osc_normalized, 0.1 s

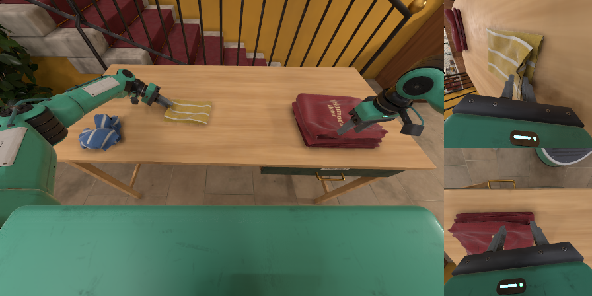R 448 -437 990, 12 0 -99, -15 99 -2, 54. L 729 276 851, -2 -75 -66, 11 66 -75, 18. Base. Head 0 57. Camera 124 -1 1383, 54 0 -84, 0 -100 0

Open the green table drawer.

[-0.062, -0.026, -0.039, -0.013, -0.011, 0.090, 0.10, 0.000, -0.009, 0.009, 0.000, 0.000, 0.000, 0.53, 0.000, 0.000, 0.000, 0.000, 0.000]
